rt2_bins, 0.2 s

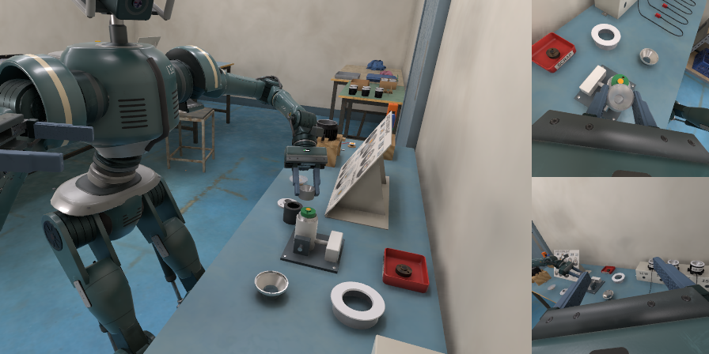R 336 -337 401, 77 63 -7, 63 -77 5, 110. L 444 206 151, 41 -61 -68, -83 -56 0, 41. Base. Camera 763 -585 566, -45 79 -41, 86 51 5

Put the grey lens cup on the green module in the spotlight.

0 128 128 128 128 128 128 0 137 114 127 128 128 128 169 128 128 128
